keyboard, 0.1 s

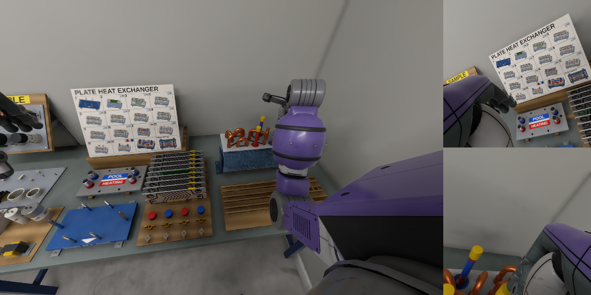R 220 333 484, -1 98 19, 40 -17 90, 0, tips 21 43 80, 18 44 123, 6 44 74, -10 40 66. L -321 165 179, 0 100 0, 45 0 -89, 96, tips 15 12 123, 21 -106 124, 4 -106 125, -13 -107 122. Base. Head -27 44. Camera 609, 0 70 72, 100 0 0

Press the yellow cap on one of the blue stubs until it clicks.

R> d1 f4 index 1 2 1
